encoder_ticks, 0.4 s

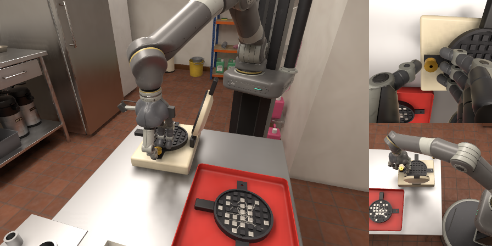R joints -8 47 -17 73 -9 76 126, 716 -26 87, -4 -2 -100, -92 -39 5, 34, tips 0 -29 176, 30 25 177, 0 28 179, -30 25 178. Torso joints 673. Base. Camera 1097 368 497, -69 -51 -51, -60 80 0
1953,2584,1853,2880,1950,2909,3481,34,0,-29,176,30,25,177,0,28,179,-30,25,178,673,0,0,2048

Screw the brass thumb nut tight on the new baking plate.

1965,2574,1879,2885,1924,2904,3372,34,0,-30,176,30,27,178,0,28,178,-30,27,179,673,0,0,2048
